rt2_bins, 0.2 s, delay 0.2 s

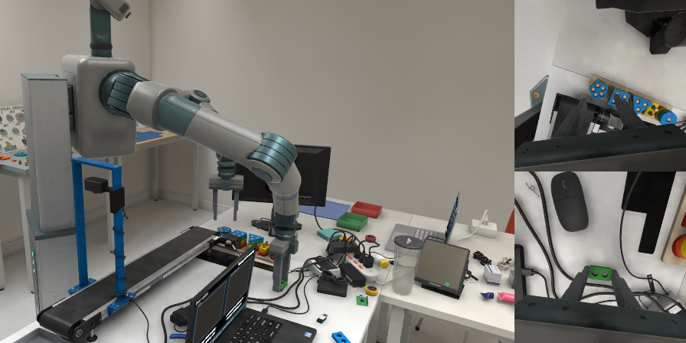R 494 -421 13, -1 0 -100, 86 50 0, 52. L 484 -58 119, 1 0 -100, 85 -53 1, 65. Base. Camera -286 -1400 732, 54 80 -26, 84 -55 5

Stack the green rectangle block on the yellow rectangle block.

0 129 131 157 127 126 126 172 128 128 128 128 128 128 126 128 128 128
